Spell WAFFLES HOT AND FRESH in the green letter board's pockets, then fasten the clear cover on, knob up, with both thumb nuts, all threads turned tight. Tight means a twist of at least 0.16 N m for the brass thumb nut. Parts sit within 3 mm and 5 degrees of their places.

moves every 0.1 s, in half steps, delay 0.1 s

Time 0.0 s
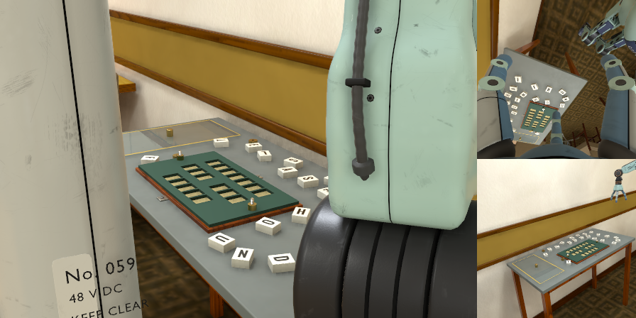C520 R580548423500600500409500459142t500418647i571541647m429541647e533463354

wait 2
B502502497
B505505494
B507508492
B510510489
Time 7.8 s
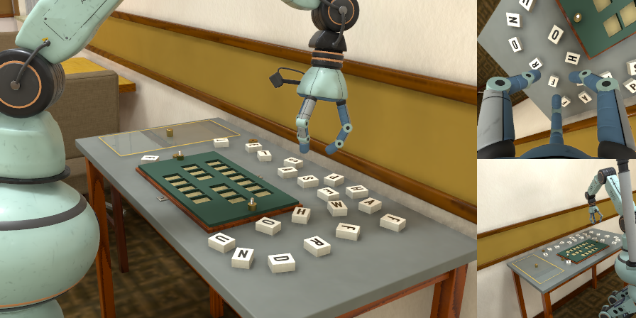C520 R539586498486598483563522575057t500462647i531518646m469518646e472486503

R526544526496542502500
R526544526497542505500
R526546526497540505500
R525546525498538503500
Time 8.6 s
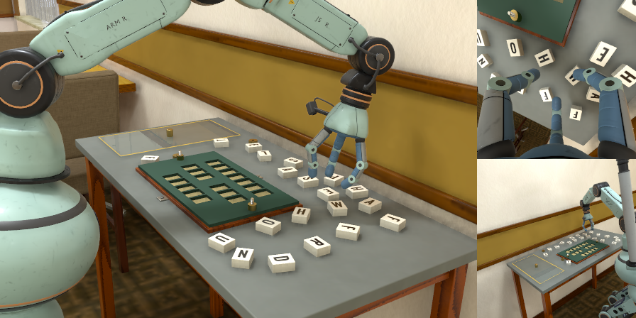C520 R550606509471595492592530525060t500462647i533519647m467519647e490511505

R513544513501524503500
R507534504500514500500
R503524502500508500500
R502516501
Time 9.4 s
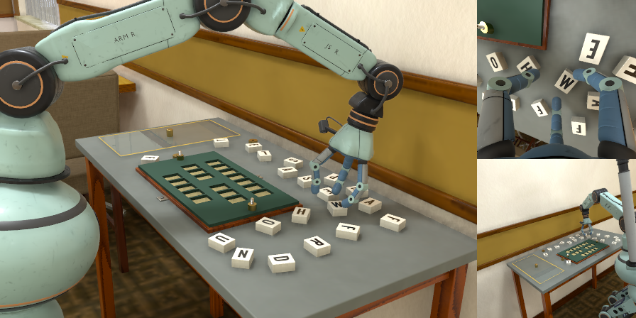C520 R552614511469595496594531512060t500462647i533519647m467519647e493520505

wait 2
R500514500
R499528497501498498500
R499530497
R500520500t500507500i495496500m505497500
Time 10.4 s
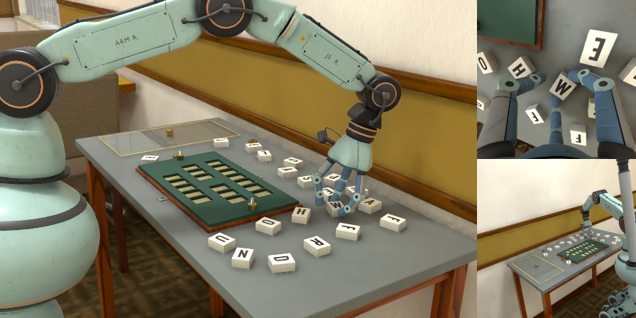C520 R552620511470595496594531513039t500477647i526513648m473513648e494522505

Rt500514492i475487486m525488486
Rt500522485i462481473m538482473
Rt500522486i460483471m540483471
R499498502500502500500t500517489
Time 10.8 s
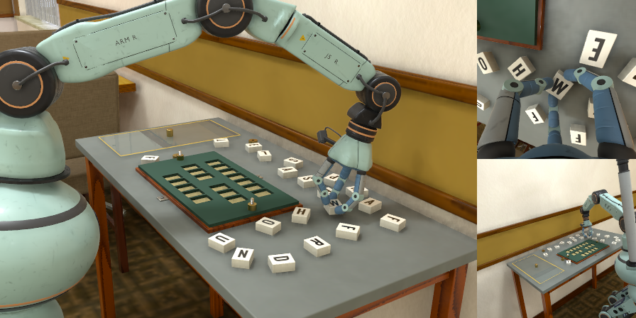C520 R552620511470595496594531513026t500489640i525506645m475506645e494522505

R492486509500506500500t500514491m539486473
R480472521498512499500i461486473
R458468542499524497500
R437474564498534496500
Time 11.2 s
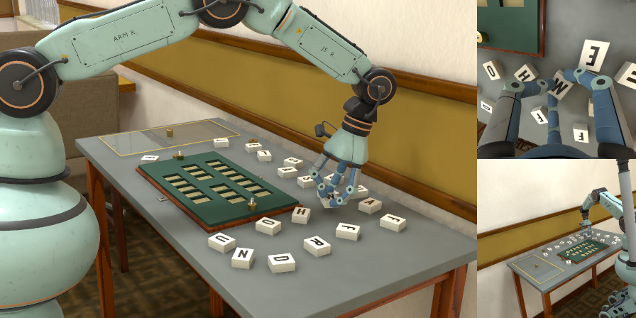C520 R547616516471596499595529503026t500489640i525506645m475506645e491514507

R420480580497540498500
R412486589497542498500
R411490591497544498500
R410492592497544498500
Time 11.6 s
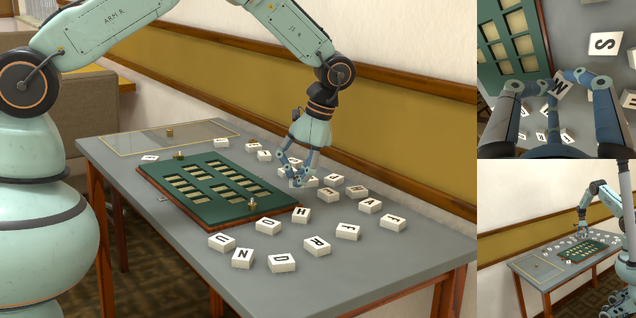C520 R529613535474596505592527473026t500489640i525506645m475506645e480499515

R411494591497542498500
R410496592496542500500
R410498592496544500500
R411500593496544500500
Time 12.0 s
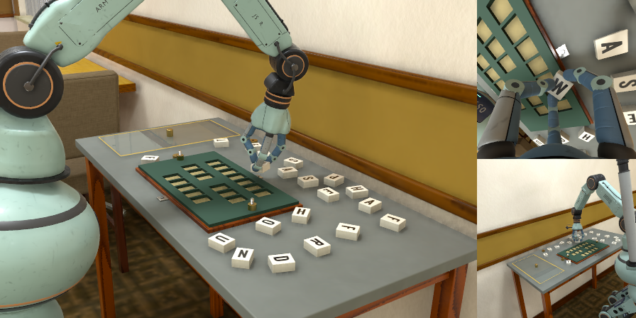C520 R509612555477597509579524444026t500489640i525506645m475506645e468490524

R414502590496544500500
R414504590496544500500
R425506576496538500500
R443510558497532501500
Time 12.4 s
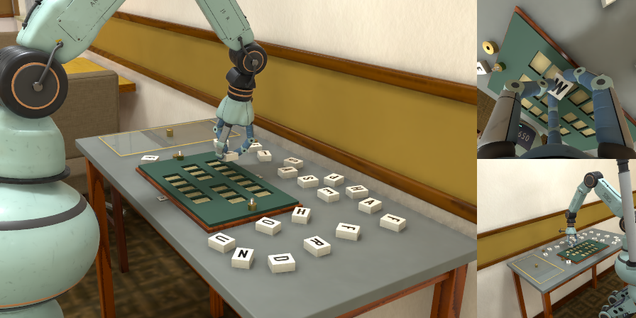C520 R491613573482598512559520422026t500489640i525506645m475506645e458486532

R464512539499522502500
R480512521499512502500
R493508507500506500500
hold
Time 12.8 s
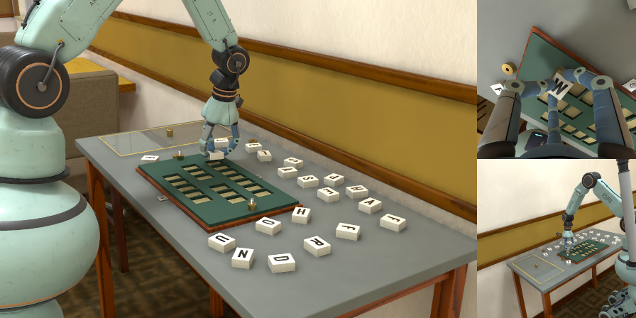C520 R486615579483598513549520415026t500489640i525506645m475506645e457487535

hold
R500500500
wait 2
R501502503502502501500
R502506504503502502500
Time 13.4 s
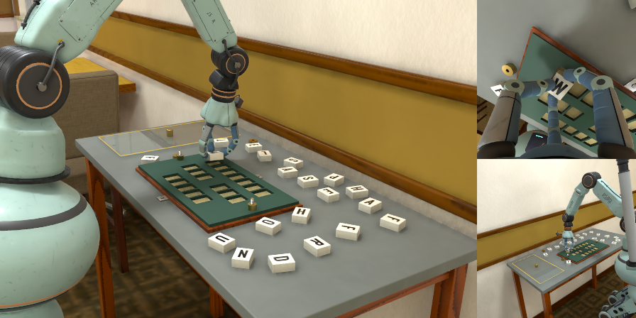C520 R486615579483598513549520415026t500489640i525506645m475506645e457487535

R501508503
R500508500
R501506503
R501506506t500510494i469487482m532489482
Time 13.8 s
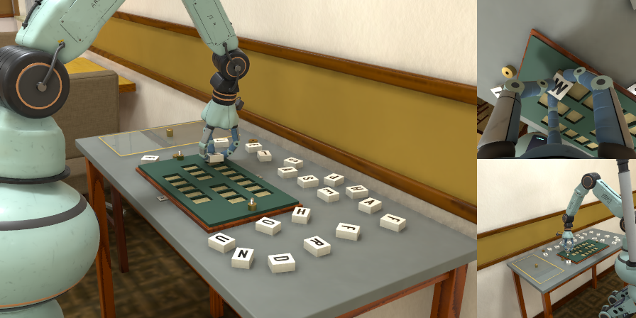C520 R486617580482597515548522415026t500489640i525506645m475506645e458488535

R501506503507500500500t500504498i488496496m512496496
R499506497515500498500t500499500i501500500m499500500
R500506496518500497500t500497500i503501500m498502500
R499506494518500497500t500495501i504502500m497502500
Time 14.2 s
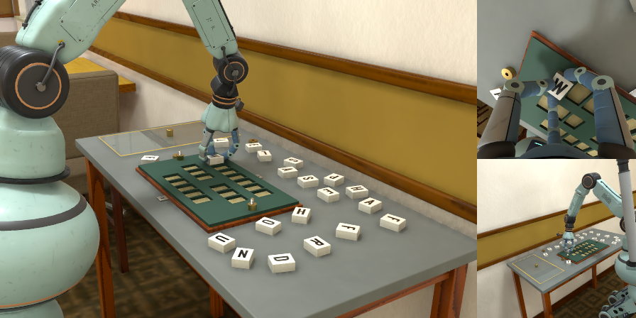C520 R486618580483596523548529417030t500488640i527507645m472507645e458488534

R499502494513500498500t500485504i506507500m495507500
R499494497t500484505i507509501m494508501
R500484500t500486505i505512502m494510502
R500480500t500492503i500507502m499508502
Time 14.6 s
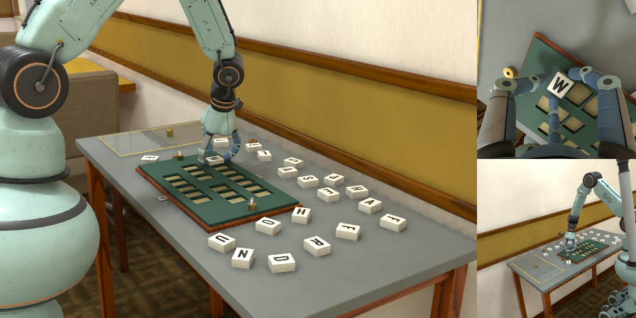C520 R486617579484594529549533419052t500471645i533515646m467515646e458486532

R500486500t500495502i497502501m503503501
R500494500m504500500
hold
Ri499499500
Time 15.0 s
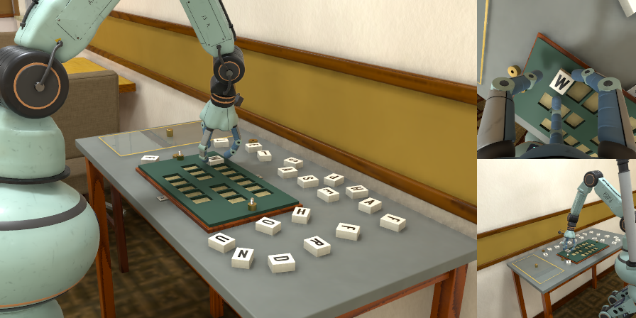C520 R486615579484594529548533419053t500466647i530518647m470518647e457485531

R503498499t500495500i503501500m497501500
R512488496500502500500m497502500
R528478494500504500500
R555478487498506499500i501501500
R582486478498508499500
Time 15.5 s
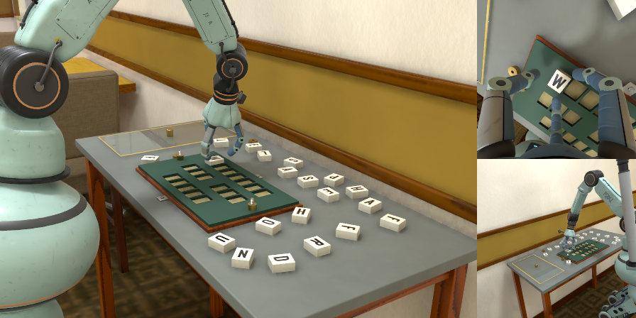C520 R490612578484595529547533418060t500462647i533519647m467519647e458485529

R599492474500510500500
R610498471498512499500
R614502472498512499500
R611508473498512499500
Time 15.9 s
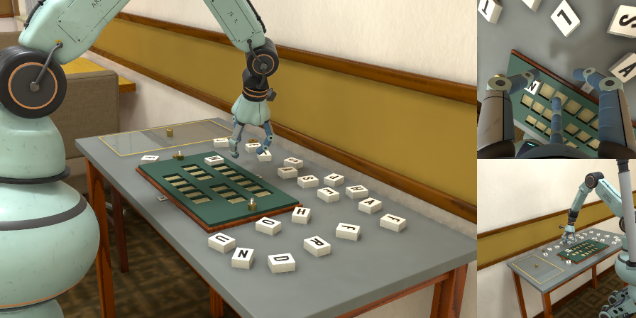C520 R512610573487595529540532414061t500462647i533519647m467519647e468492526

R591514474499510497500
R571520481499508497500
R541520490
R519518495
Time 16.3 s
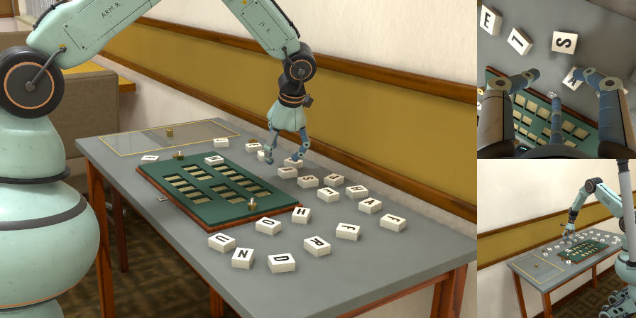C520 R531613568489595529535531412061t500462647i533519647m467519647e476500524

R506512499501502498500
hold
hold
hold
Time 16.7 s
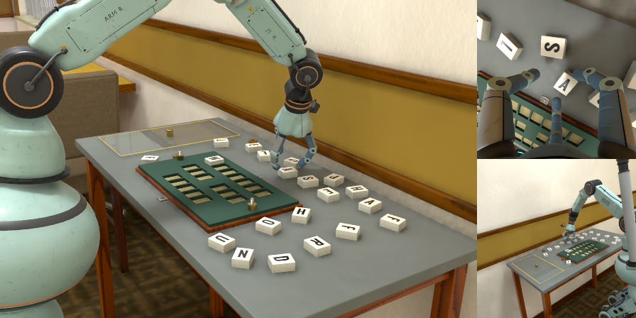C520 R532616567490595529534531411061t500462647i533519647m467519647e477501524

hold
R497510501
R497520501499500502500
R500524500
R500518500
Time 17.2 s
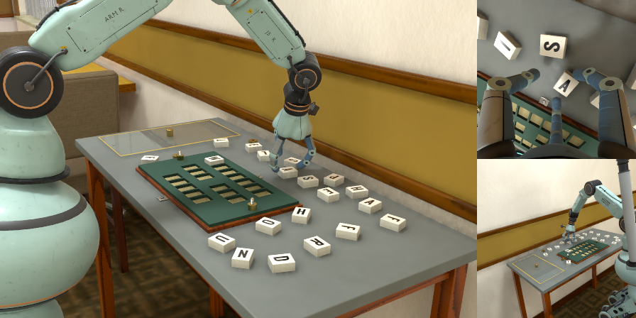C520 R532618568489595529534531411061t500462647i533519647m467519647e478503525

R498510499
hold
hold
Rt500507500i494497500m506497500
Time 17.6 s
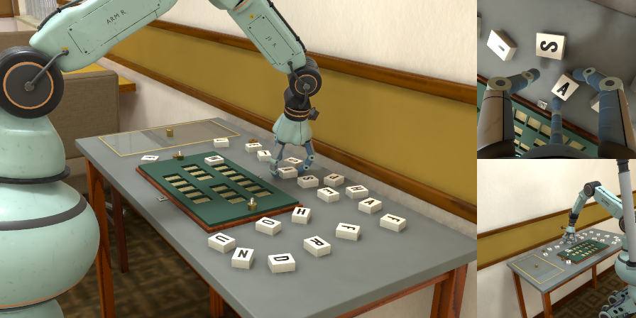C520 R532620567489595529534531411061t500462647i533519647m467519647e479504525

Rt500513500i489494500m511493500
Rt500513500i489494500m511493500
Rt500513500i489493500m511493500
Rt500502498i494497497m507497497
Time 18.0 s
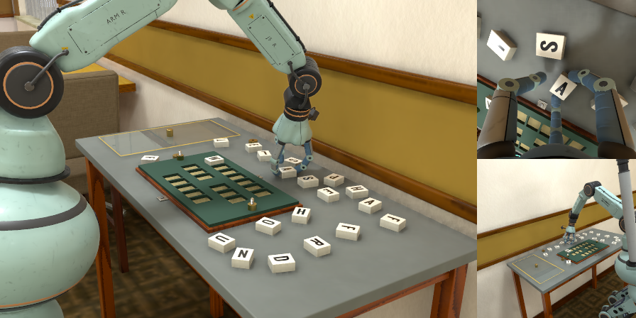C520 R532620567489595529534531411039t500476647i527513648m473513648e479504525

Rt500510494i480491490m520491490
Rt500520487i466484478m533484478
Rt500525484i459481470m541481470
Rt500518489
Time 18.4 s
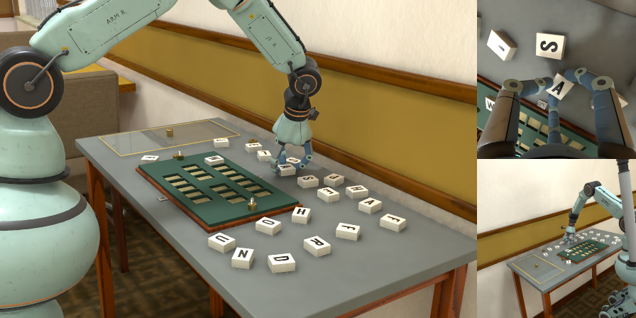C520 R532620567489595529534531411026t500489639i525507645m475506645e479504525

Rt500514492i460485473m540486473
R499498502
R492488502498498499500
R480476502497496501500t500514491
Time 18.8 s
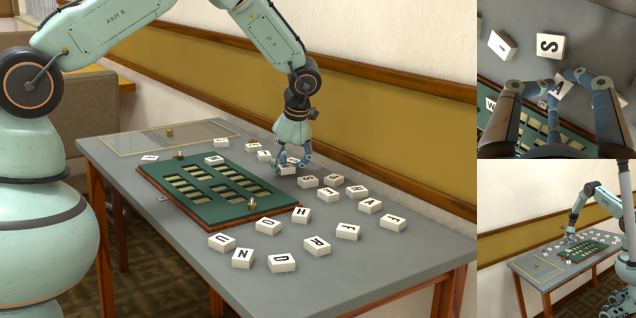C520 R531619568489595528535530411026t500489640i525506645m475506645e478503525

R457472504494494501500
R433476505492492502500
R415482508492490502500
R405490509492488502500
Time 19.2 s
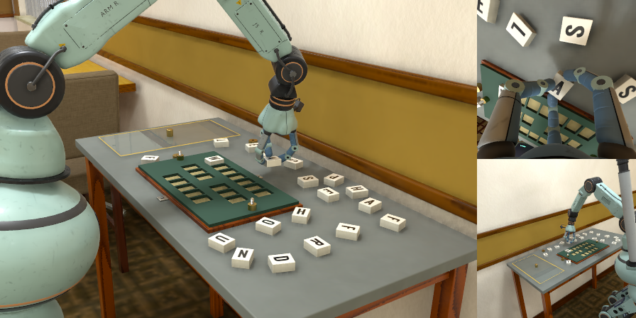C520 R518614569487596523539526412026t500489640i525506645m475506645e470494527

R401494512491488504500
R404496511491488504500
R416500509492490502500
R435504507493492503500
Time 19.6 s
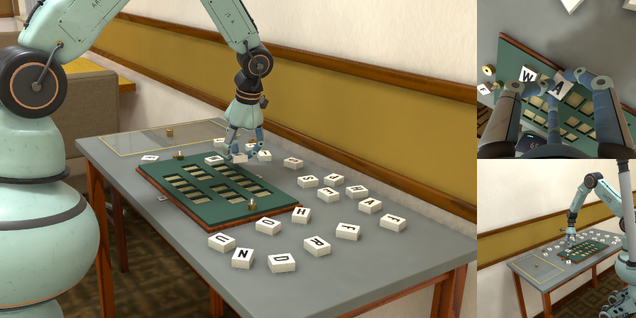C520 R499614570484597516546522414026t500489640i525506645m475506645e463488529

R457508504496494502500
R477508502497496501500
R490504501
R497502501499500502500
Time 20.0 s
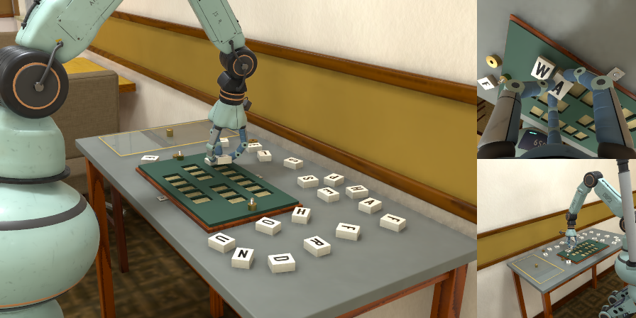C520 R491615571483598513549520415026t500489640i525506645m475506645e459486531

hold
hold
hold
R500504500503500502500
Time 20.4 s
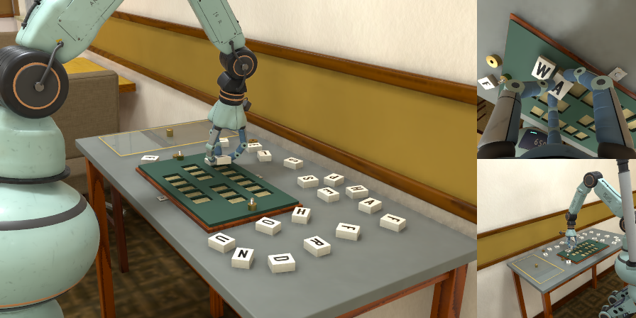C520 R491615571483598513549520415026t500489640i525506645m475506645e459487531

R502508501506502501500
R502508501
R500508500502500501500
R501506503
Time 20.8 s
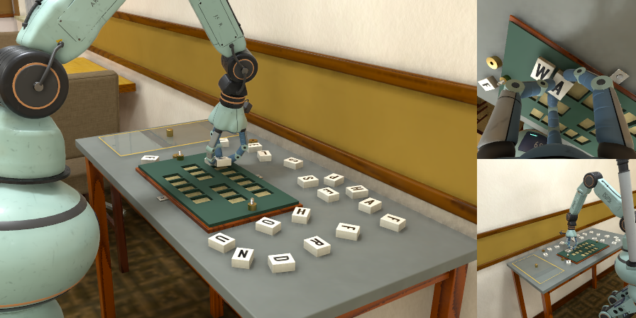C520 R491617571482597516548523415026t500489640i525506645m475506645e460487531

R501504506t500511493i468489482m531487482
R501506503507500500500t500504498i488496496m512496496
R499508497515500498500t500499500i501500500m500501500
R499510494518500497500t500497500i503501500m498502500
